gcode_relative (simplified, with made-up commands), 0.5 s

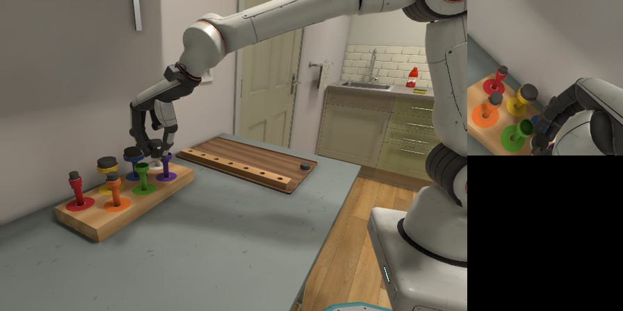R 749 55 1001, 2 0 -100, 99 -12 2, 19, tips 22 47 176, 34 87 177, 9 87 177, -14 60 80, -31 59 72. Base. Camera 405 593 1248, 24 -89 -39, -96 -27 3

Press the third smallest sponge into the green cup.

G91 G1 X24.9 Y24.4 Z-4.8 A-0.4 B0.0 C0.3 S4.3
